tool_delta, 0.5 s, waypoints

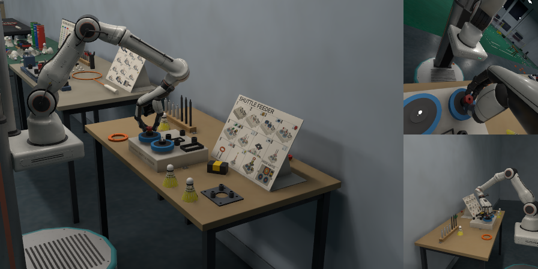R -231 749 2132, 0 100 0, -99 0 17, 19, tips 20 47 175, 34 88 177, 8 85 176, -14 61 79, -31 60 72. Base. Camera 875, 0 35 94, 100 0 0

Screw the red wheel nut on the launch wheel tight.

R501500499500500501521t500489501i499509500m500512501r500496505l500498504 B500500500
